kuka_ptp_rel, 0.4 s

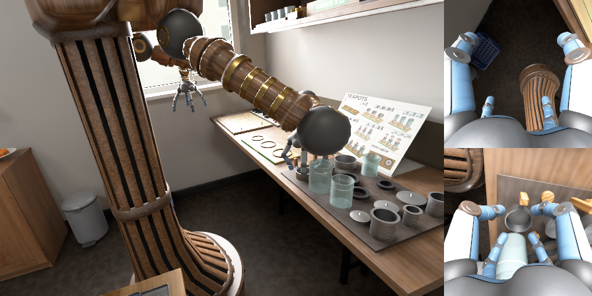R joints 74 60 -109 119 55 -89 100, 516 -305 62, 0 0 -100, 64 -77 0, 79, tips 0 -50 179, 49 0 178, 0 49 178, -49 0 178. L joints -9 69 91 115 -70 -98 60, 436 620 209, 0 0 -100, 96 -27 0, 195, tips 0 110 179, 110 0 179, 0 -110 179, -110 0 179. Torso joints 393. Base. Camera -200 -908 570, 45 80 -39, 84 -52 -12

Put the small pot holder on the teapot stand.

R: PTP_REL {A1 0.06, A2 -0.64, A3 -1.76, A4 -1.71, A5 -1.34, A6 1.91, A7 -0.50}
R: GRIP(67.1)
R: SET_thumb({thumb_x 0.0, thumb_y 8.4, thumb_z 0.1})
R: SET_index({index_x -7.3, index_y 0.0, index_z -0.1})
R: SET_middle({middle_x 0.0, middle_y -7.3, middle_z -0.1})
R: SET_ring({ring_x 7.3, ring_y 0.0, ring_z -0.1})
